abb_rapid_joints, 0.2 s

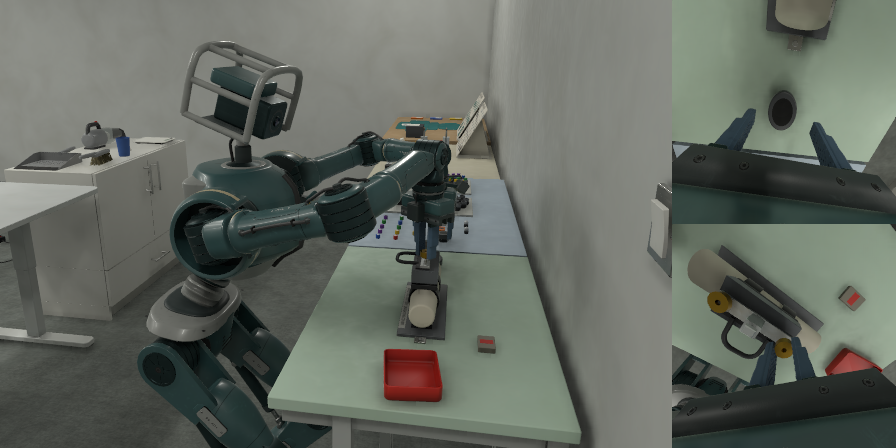R joints 107 19 -87 89 -74 98 -160, 450 -37 161, 1 1 -100, 78 -63 0, 22. L joints 107 57 -96 105 -79 95 -45, 444 267 103, 0 0 -100, -100 6 0, 76. Torso joints 252. Base. Camera 537 -1246 598, -22 93 -30, 97 23 0
T_ROB_R: MoveAbsJ [107.3,19.2,-87.0,88.8,-74.0,98.4,-159.6], vmax, fine, tool0;
T_ROB_R: g_MoveTo 22.0;
T_ROB_L: MoveAbsJ [106.9,56.5,-96.2,104.7,-79.0,95.1,-45.0], vmax, fine, tool0;
T_ROB_L: g_MoveTo 76.4;
Set_torso [251.8];
Set_base [0.0,0.0,0.0];

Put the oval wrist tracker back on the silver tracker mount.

T_ROB_R: MoveAbsJ [107.3,19.3,-87.0,88.9,-74.0,98.4,-159.6], vmax, fine, tool0;
T_ROB_R: g_MoveTo 0.2;
T_ROB_L: MoveAbsJ [105.8,58.9,-99.5,105.8,-81.2,91.6,-41.9], vmax, fine, tool0;
Set_base [0.1,-0.2,0.0];
